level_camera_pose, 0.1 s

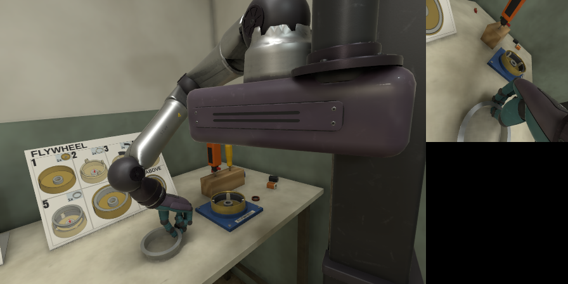R -125 351 515, 0 100 0, 73 0 69, 0, tips 15 39 123, 24 50 125, 7 50 124, -10 41 64, -21 39 58. Base. Camera 374, -1 20 98, 100 7 0
R469588379500600500573500569000t500500500i500500500m500500500r500500500l500500500 B500500500

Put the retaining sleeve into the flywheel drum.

R470580380500600499573501569000t504532483i495482491m498486491r500500497l501500497
